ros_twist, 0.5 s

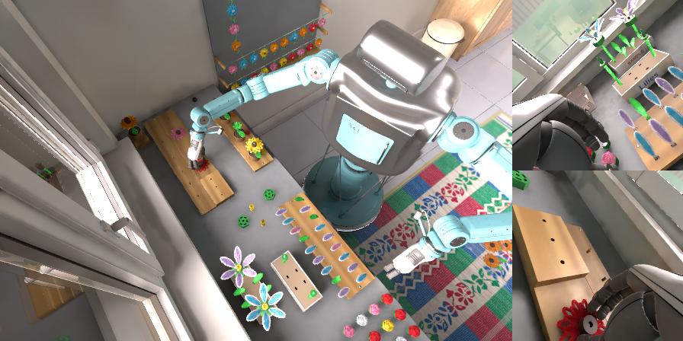R 521 -534 31, 0 0 -100, 98 22 0, 29, tips 15 25 124, 24 69 125, 6 70 125. L 470 312 202, 0 0 -100, -97 25 0, 28, tips 15 -25 124, 24 -68 126, 6 -68 125. Base. Camera 880 120 1248, -35 -31 -88, -62 78 -3

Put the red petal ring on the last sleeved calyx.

right_twist: {linear: {x: 0.000, y: 0.000, z: 0.000}, angular: {x: 0.00, y: 0.00, z: 0.00}}
right_gripper: {position: 0.016}
right_thumb: {thumb_x: 0.000, thumb_y: 0.008, thumb_z: 0.000}
right_index: {index_x: 0.000, index_y: -0.008, index_z: 0.000}
right_middle: {middle_x: 0.000, middle_y: -0.007, middle_z: 0.000}
left_twist: {linear: {x: 0.000, y: 0.000, z: 0.000}, angular: {x: 0.00, y: 0.00, z: 0.00}}
left_gripper: {position: 0.028}
left_thumb: {thumb_x: 0.000, thumb_y: 0.000, thumb_z: 0.000}
left_index: {index_x: 0.000, index_y: 0.000, index_z: 0.000}
left_middle: {middle_x: 0.000, middle_y: 0.000, middle_z: 0.000}
cmd_vel: {linear: {x: 0.000, y: 0.000}, angular: {z: 0.000}}
